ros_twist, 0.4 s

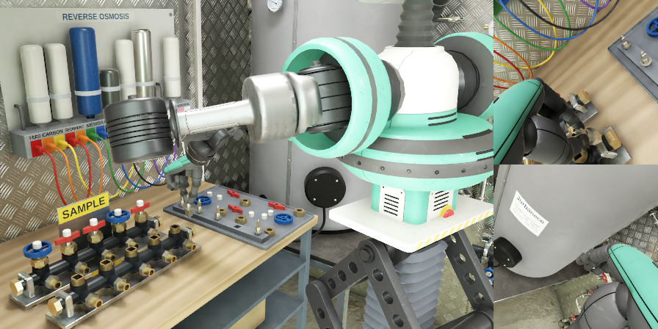R 265 -355 486, -1 0 -100, 88 -48 -1, 96, tips 15 -12 123, 21 106 124, 4 106 125, -13 107 122, -28 104 102. L 446 246 141, 0 1 -100, -97 -24 0, 0, tips 15 -37 124, 16 -54 125, 6 -45 63, -10 -42 56, -22 -42 51. Base. Camera -505 753 597, 77 -56 -32, -58 -81 1

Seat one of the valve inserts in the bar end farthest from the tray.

right_twist: {linear: {x: 0.000, y: 0.000, z: 0.000}, angular: {x: 0.00, y: 0.00, z: 0.00}}
right_gripper: {position: 0.096}
right_thumb: {thumb_x: 0.000, thumb_y: 0.000, thumb_z: 0.000}
right_index: {index_x: 0.000, index_y: 0.000, index_z: 0.000}
right_middle: {middle_x: 0.000, middle_y: 0.000, middle_z: 0.000}
right_ring: {ring_x: 0.000, ring_y: 0.000, ring_z: 0.000}
right_little: {little_x: 0.000, little_y: 0.000, little_z: 0.000}
left_twist: {linear: {x: -0.088, y: 0.260, z: 0.020}, angular: {x: -0.02, y: 0.00, z: 0.08}}
left_gripper: {position: 0.000}
left_thumb: {thumb_x: 0.000, thumb_y: 0.000, thumb_z: 0.000}
left_index: {index_x: 0.000, index_y: 0.000, index_z: 0.000}
left_middle: {middle_x: 0.000, middle_y: 0.000, middle_z: 0.000}
left_ring: {ring_x: 0.000, ring_y: 0.000, ring_z: 0.000}
left_little: {little_x: 0.000, little_y: 0.000, little_z: 0.000}
cmd_vel: {linear: {x: 0.000, y: 0.000}, angular: {z: 0.000}}
